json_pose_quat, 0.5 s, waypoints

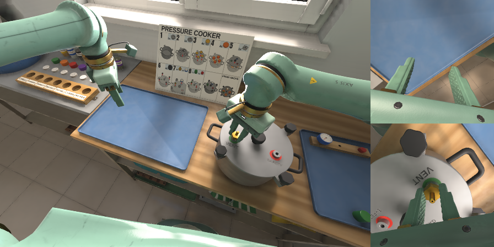R 415 -114 929, -1 1 -100, 70 71 0, 22. L 484 281 974, 1 -1 -100, -90 -44 -1, 56. Base. Head 8 54. Camera 157 11 1316, 58 8 -81, 14 -99 0
{"right": {"position": [0.415, -0.114, 0.929], "rotation": [0.006, -0.379, -0.926, -0.005], "gripper": 0.022}, "left": {"position": [0.484, 0.281, 0.974], "rotation": [0.001, 0.847, -0.531, 0.008], "gripper": 0.056}, "base": [0.000, 0.000, 0.000], "head": [0.141, 0.944]}

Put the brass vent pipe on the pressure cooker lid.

{"right": {"position": [0.417, -0.115, 0.927], "rotation": [0.008, -0.821, -0.572, -0.003], "gripper": 0.000}, "left": {"position": [0.485, 0.280, 0.974]}}
